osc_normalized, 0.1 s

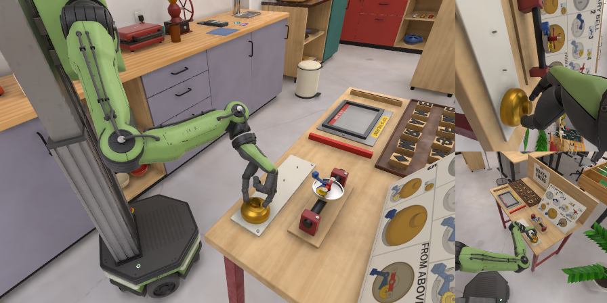R 339 -572 912, -49 -47 -73, 69 -72 0, 21, tips 15 22 125, 15 72 126, 7 44 75, -10 40 66. Base. Camera 123 -966 1416, 28 74 -61, 92 -39 -5

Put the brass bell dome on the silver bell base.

[0.000, 0.000, 0.000, 0.000, 0.000, 0.000, 0.73, 0.000, 0.019, 0.000, 0.000, -0.022, 0.000, 0.000, 0.000, 0.000, 0.000, 0.000, 0.000, 0.000, 0.000, 0.000]
